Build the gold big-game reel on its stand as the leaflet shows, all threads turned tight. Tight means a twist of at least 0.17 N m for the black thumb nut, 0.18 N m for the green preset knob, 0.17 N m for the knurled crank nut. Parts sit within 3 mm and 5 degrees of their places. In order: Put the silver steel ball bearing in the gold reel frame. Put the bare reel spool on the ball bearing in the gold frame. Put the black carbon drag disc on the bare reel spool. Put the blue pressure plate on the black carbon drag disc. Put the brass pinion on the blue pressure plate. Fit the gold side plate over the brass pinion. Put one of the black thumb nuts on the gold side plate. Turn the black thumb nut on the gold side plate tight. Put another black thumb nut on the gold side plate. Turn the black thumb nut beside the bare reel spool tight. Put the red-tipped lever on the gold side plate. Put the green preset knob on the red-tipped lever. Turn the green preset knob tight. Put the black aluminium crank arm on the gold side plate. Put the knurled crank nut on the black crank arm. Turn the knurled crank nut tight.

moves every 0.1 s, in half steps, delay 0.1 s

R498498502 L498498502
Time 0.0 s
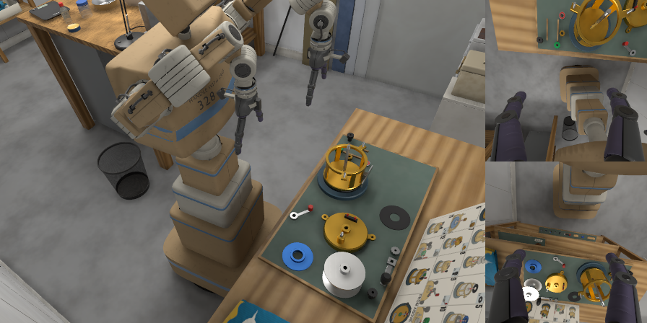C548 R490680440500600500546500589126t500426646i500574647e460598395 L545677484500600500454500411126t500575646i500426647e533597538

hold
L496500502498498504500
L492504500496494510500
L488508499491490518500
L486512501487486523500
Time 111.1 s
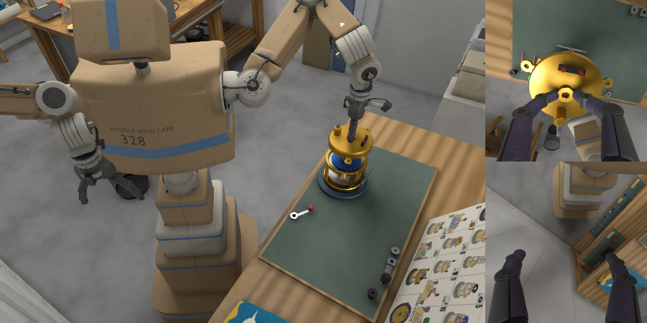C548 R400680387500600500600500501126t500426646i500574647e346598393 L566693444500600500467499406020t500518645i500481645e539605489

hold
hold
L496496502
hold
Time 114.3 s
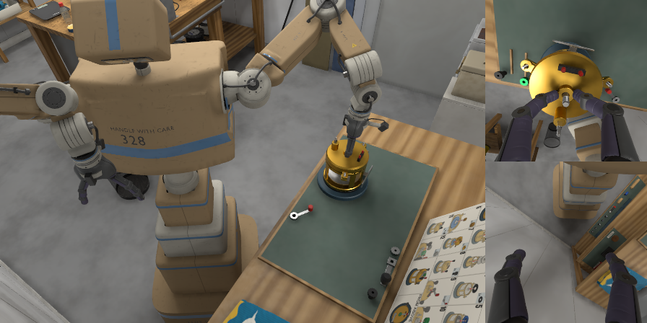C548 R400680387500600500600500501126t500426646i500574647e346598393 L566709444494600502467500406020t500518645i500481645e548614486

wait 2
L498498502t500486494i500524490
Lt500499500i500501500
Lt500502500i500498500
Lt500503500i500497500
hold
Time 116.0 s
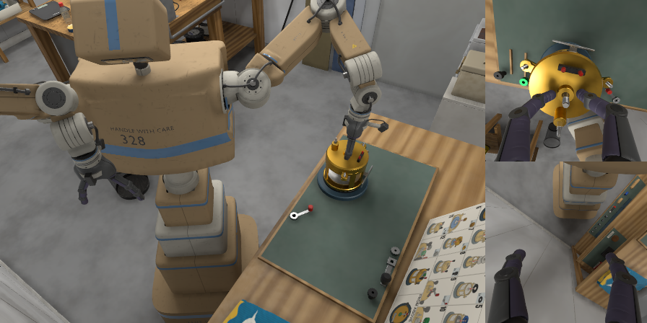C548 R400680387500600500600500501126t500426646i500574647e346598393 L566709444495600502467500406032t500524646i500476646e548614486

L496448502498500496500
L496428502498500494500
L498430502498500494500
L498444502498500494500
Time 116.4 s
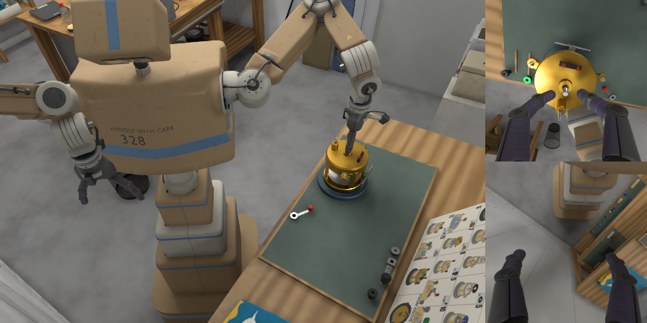C548 R400680387500600500600500501126t500426646i500574647e346598393 L566700444497600501467500406034t500525646i500475646e544609487

L498464502
hold
hold
hold
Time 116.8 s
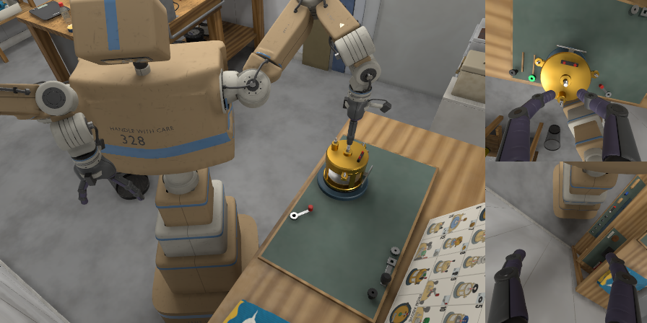C548 R400680387500600500600500501126t500426646i500574647e346598393 L566693444500600500467500406034t500525646i500475646e540605488

hold
B500500499
B503496489
L498496502 B509489472
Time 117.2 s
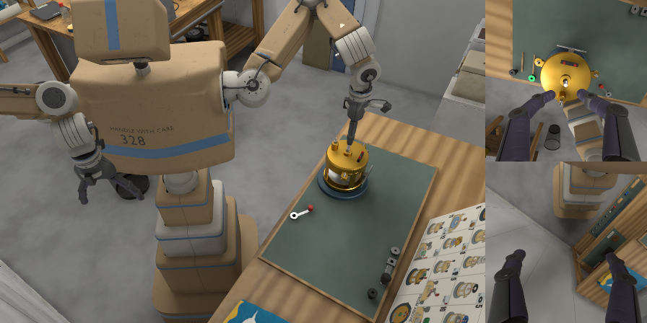C548 R400680387500600500600500501126t500426646i500574647e346598393 L566693443500600500467500406034t500525646i500475646e540605488

B513482455
B515480447
B515481449
B511486462
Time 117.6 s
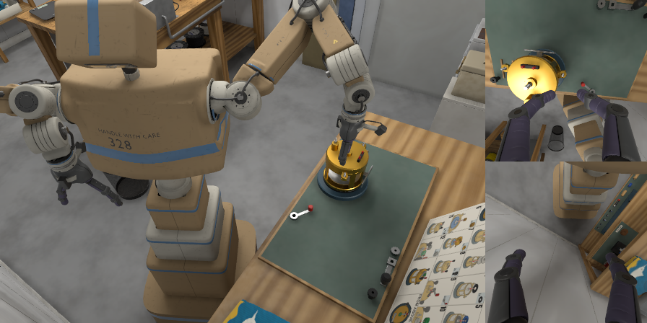C548 R384680385500600500599500489126t500426646i500574647e333598397 L556692420500600501455501411034t500525646i500475646e536605471

B505493482
hold
hold
hold
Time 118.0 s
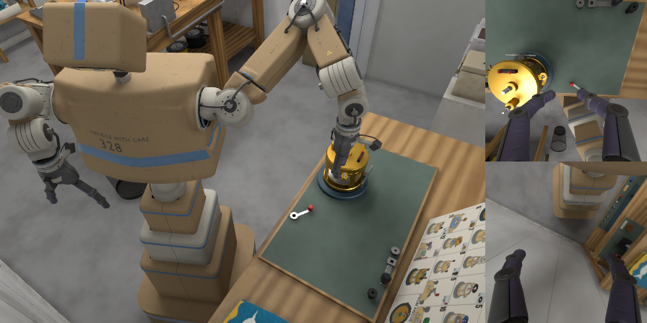C548 R379680386500600500599500484126t500426646i500574647e327598401 L552693412500600500451500413034t500525646i500475646e534605461

hold
hold
hold
hold
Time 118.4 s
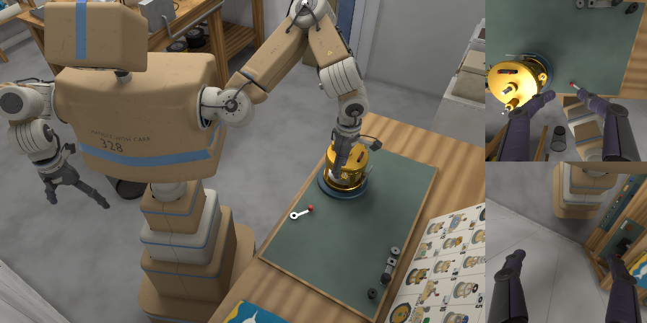C548 R379680385500600500599500484126t500426646i500574647e327598400 L552693412500600501451501413034t500525646i500475646e534605460

hold
hold
hold
L498482500500498500500
L500470496500494500500t500502500i500498500
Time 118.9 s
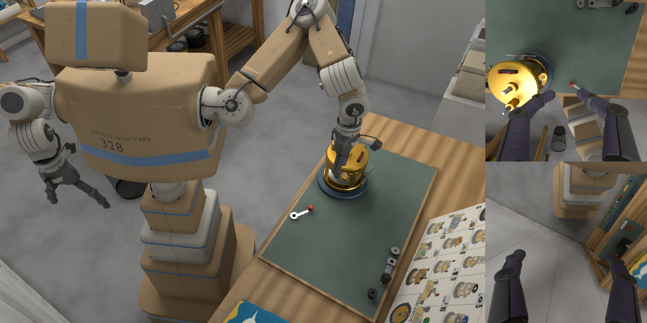C548 R379680385500600500599500484126t500426646i500574647e327598400 L552693412500600501451500413034t500525646i500475646e534605461

L503482482498482500500
L506506464498468500500e529514469
L511530438500450500500e551528444
L516544419500434500500
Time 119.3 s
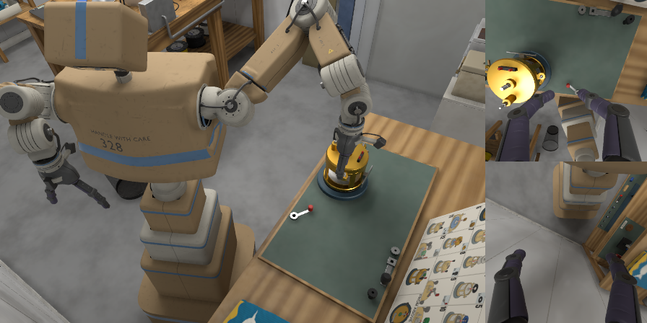C548 R379680386500600500599500484126t500426646i500574647e327598400 L553690408500600500462500408037t500527646i500474646e535605457

L519556405500422500500e555538404
L519560397498414498500e545538394
L521564391498408498500e543552388
L521562393498408498500e533560387
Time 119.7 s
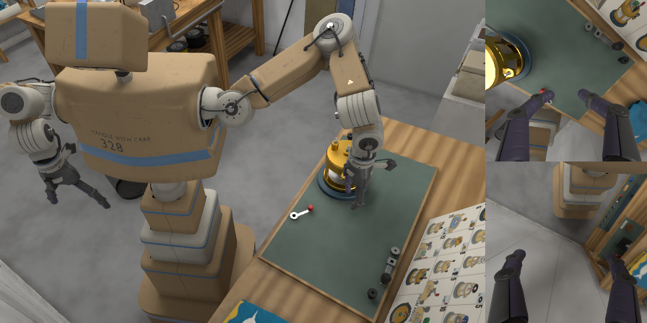C548 R379680385500600500599500484126t500426646i500574647e327598400 L557702389499600501513501401037t500527646i500473646e546612439

L521560397498414498500e523566393
L519558401498420498500
L514546419498430498500
L511536440498442498500e499550436
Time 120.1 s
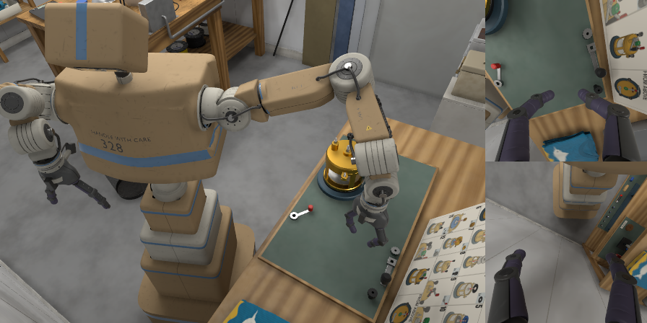C548 R379680385500600500599500484126t500426646i500574647e326598401 L561714367499600501567501426037t500527646i500473646e551626417

L512528451498454498500e485510437
L510526450498458498500e475490433
L509530446498456498500e468492424
L511534438498450498500
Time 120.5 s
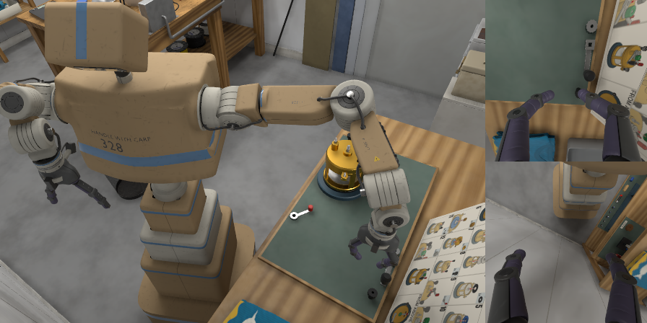C548 R379680386500600500599500484126t500426646i500574647e326598401 L564722355500600501590501455037t500527646i500473646e549631403

L509538440498452500500
L504536458498468500500
L501528480498484500500
L500516496498494500500
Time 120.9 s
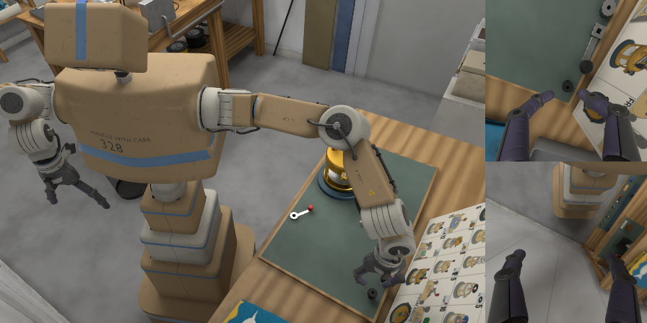C548 R379680385500600500599500484126t500426646i500574647e327598401 L566730344500600501599500485037t500527646i500473646e542634389

L500506502
L498502502
hold
hold
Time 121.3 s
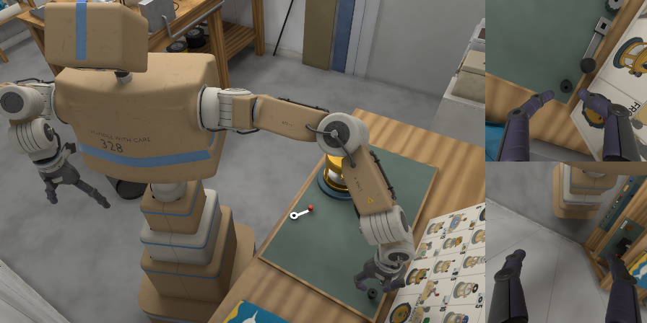C548 R379680386500600500599500484126t500426646i500574647e326598401 L566733343500600501599500488037t500527646i500473646e541636387

hold
hold
hold
L500506504
L500516506
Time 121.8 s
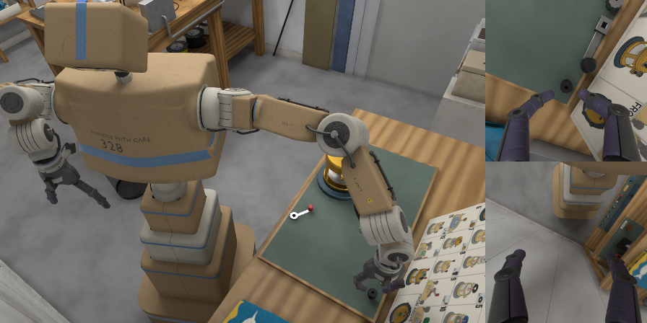C548 R379680385500600500599500484126t500426646i500574647e326598401 L566734343500600500599500488037t500527646i500473646e541636387

L500522506
L498520504498500500500
L498518504
L498514504
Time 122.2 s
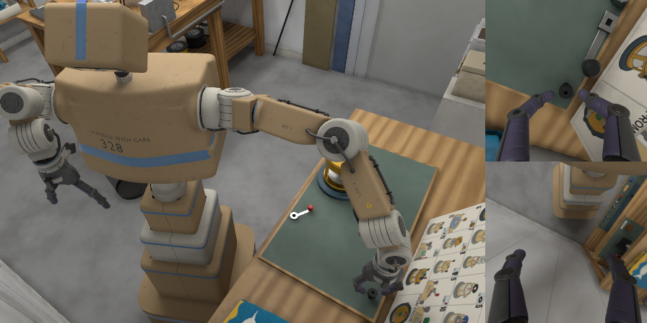C548 R379680385500600500599500484126t500426646i500574647e327598401 L566739343500600500599500488037t500527646i500473646e541638386

L498508504
hold
hold
Lt500495500i500506500
Lt500498500i500502500
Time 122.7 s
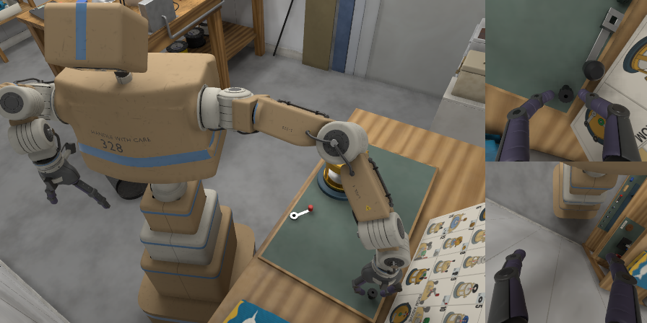C548 R379680385500600500599500484126t500426646i500574647e326598401 L566741343500600500599500488037t500527646i500473646e541640386

Lt500494499i500510498
Lt500496500i500505500
hold
Lt500497501i500503501
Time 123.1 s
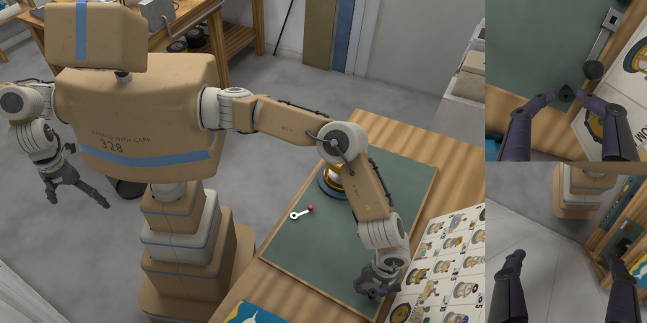C548 R379680385500600500599500484126t500426646i500574647e326598401 L566741343500600500599500488025t500522645i500480646e541640386

Lt500496500i500504500
Lt500498499i500503499
Lt500493497i500512495
Lt500487495i500521491
